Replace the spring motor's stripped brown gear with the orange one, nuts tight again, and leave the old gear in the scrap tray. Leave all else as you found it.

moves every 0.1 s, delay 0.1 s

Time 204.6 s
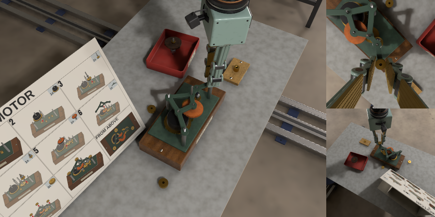C554 R532669406499600500496500600024e535500488

hold
R500500500500500500500
R500500500500493500500
R500500500500477500500
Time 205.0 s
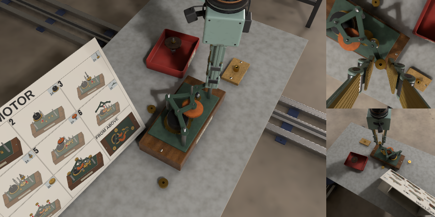C554 R532669406500600500514500599032e535500488

R500500500500464500500
R500500500500458500500
R500500500500458500500
R500500500500458500500
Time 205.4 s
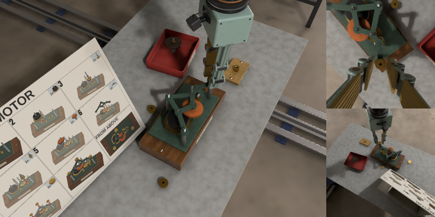C554 R532669406500600500470500595032e535500488

R500500500500458500500
R500500500500458500500
R500500500500458500500
R500500500500458500500
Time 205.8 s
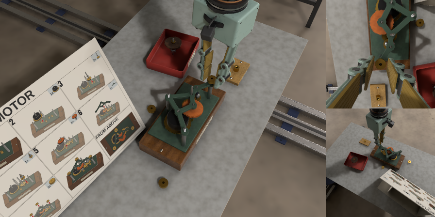C554 R532669406500600500421500561032e535500488

R500500500500458500500
R500500500500459500500
R500500500500459500500
R500500500500458500500
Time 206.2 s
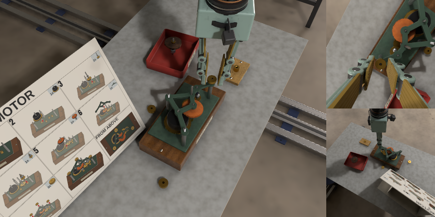C554 R532669406500600500400500504032e535500488

R500500500500458500500
R500500500500458500500
R500500500500458500500
R500500500500458500500
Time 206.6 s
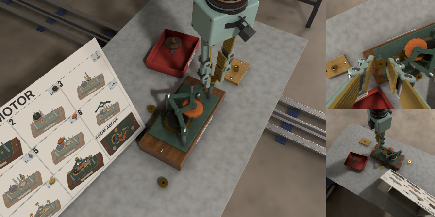C554 R532669406500600500416500446032e535500488

R500500500500459500500
R500500500500458500500
R500500500500458500500
R500500500500458500500
